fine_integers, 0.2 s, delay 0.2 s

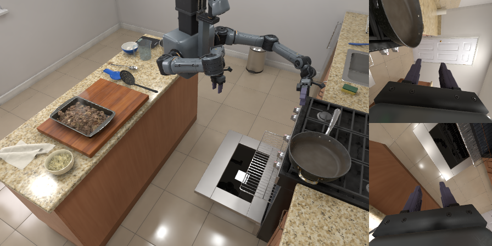R 216 33 1044, 0 2 -100, 99 -16 0, 46. L 726 157 1172, 37 -90 -24, -13 -31 94, 46. Base. Camera 1044 -1079 2130, -50 48 -72, 71 71 -2
21568,3334,104382,-23870,-20236,-239,4562,72641,15721,117162,18341,1398,4430,4580,0,0,0

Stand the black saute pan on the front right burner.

21512,3382,104373,-23870,-20241,-242,4562,72586,15779,117129,18346,1422,4451,4580,-10720,-1045,-2274
